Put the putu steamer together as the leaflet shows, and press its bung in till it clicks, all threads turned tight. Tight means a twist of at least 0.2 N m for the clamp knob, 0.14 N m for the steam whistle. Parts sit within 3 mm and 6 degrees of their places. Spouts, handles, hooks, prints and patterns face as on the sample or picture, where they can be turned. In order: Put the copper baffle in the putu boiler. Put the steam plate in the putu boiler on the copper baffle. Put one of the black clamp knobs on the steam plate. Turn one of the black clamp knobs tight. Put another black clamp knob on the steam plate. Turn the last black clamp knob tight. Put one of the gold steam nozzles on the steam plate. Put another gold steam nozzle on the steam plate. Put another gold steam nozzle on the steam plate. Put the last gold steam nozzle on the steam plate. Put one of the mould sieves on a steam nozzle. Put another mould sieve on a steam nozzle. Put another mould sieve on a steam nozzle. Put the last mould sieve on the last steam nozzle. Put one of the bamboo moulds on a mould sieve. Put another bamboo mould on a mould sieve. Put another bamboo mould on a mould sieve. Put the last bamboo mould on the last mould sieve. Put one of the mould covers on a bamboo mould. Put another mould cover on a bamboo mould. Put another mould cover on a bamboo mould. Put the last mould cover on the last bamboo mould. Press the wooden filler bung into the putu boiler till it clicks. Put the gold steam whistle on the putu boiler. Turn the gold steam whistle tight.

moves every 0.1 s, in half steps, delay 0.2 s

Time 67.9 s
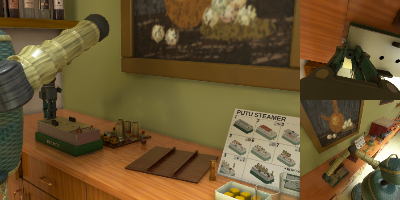C510 R367599673500600500562500422022e442487595

R498500501500538500500e485486500
R498500501500536500500
R498500501500538500500e485488500
R498500501498546499500
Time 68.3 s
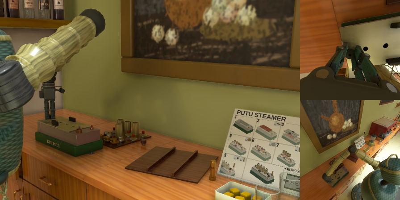C510 R367599673500600500532500405022e439483595

R498500501498548499500e479484500
R498500501501530498500
hold
R498500501500502500500
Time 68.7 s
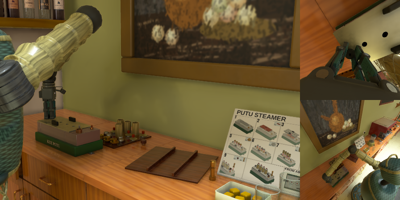C510 R368599673500600500501500400022e435480594

hold
R498500501500496500514
R498500501500474500500
R498500501500450500500e524526504
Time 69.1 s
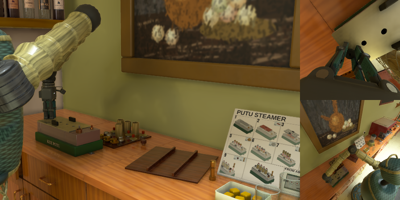C510 R368599673500600500497500400022e434479594

R502500501500422500500
R504500501500400500500e539542502
R500500500500390500500
R498500499500392500500e535544501
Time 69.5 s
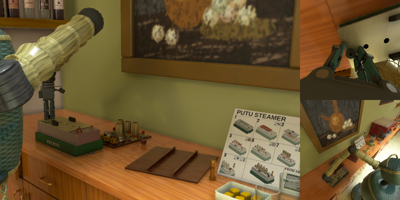C510 R367599673500600500532500405036e438483595

R498500499500394500500
R500500500499394502500e527540501
R502500501502394501500e527538499
R500502500502396501500
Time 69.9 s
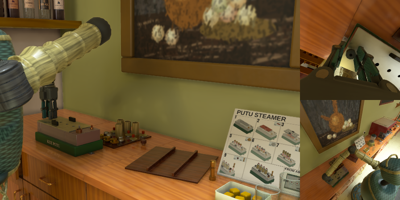C510 R367599673500600500591500459036e445492596

R498500499500396500500e518534501
R498500499500396500500
R500500500500396500500e516534500
R502500501502396501500
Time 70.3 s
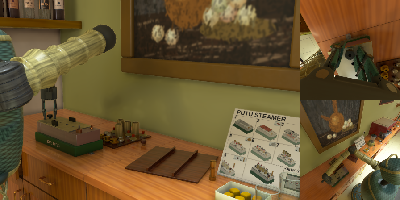C510 R367599673500600500593500536036e450500596

R500500500502396501500e512530501
R500500500500394500500
R499500498500394500500e510528501
R498500499502396501500
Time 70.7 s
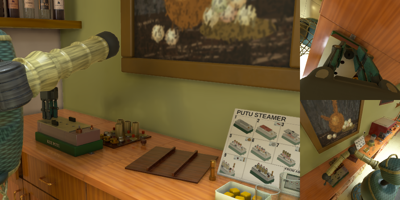C510 R367599673500600500540500592036e453507596

R500500500500396500500e509520498
R500500500500396500500e509522498
R500500500500396500500e509522498
R500500500500394500500
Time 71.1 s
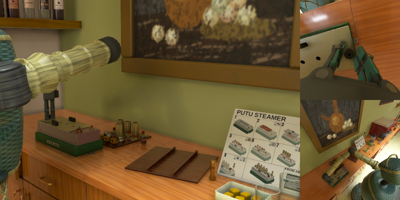C510 R367599673500600500463500593036e455512596

R500500500502396501500e506518500
R500500500502398501500e509522498
R500500500500400500500e507518498
R500500500500400500500
